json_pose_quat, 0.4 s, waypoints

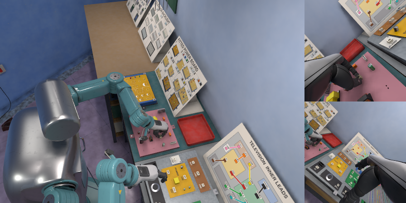R 404 -252 1120, 0 0 -100, 100 0 0, 96, tips 15 -12 123, 21 106 124, 4 106 125. L 569 52 881, 6 0 -100, -100 -5 -6, 0, tips 15 -36 124, 16 -55 126, 6 -44 70. Base. Camera 318 -536 1916, 20 61 -76, 96 -28 3
{"right": {"position": [0.404, -0.252, 1.120], "rotation": [0.000, 0.707, 0.707, 0.000], "gripper": 0.096, "thumb": [0.015, -0.012, 0.123], "index": [0.021, 0.106, 0.124], "middle": [0.004, 0.106, 0.125]}, "left": {"position": [0.569, 0.052, 0.881], "rotation": [0.019, -0.723, 0.690, -0.021], "gripper": 0.000, "thumb": [0.015, -0.036, 0.124], "index": [0.016, -0.055, 0.126], "middle": [0.006, -0.044, 0.070]}, "base": [0.000, 0.000, 0.000]}

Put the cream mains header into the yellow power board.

{"left": {"position": [0.569, 0.052, 0.910], "thumb": [0.016, -0.049, 0.120], "index": [0.018, -0.041, 0.121], "middle": [0.006, -0.044, 0.066]}}
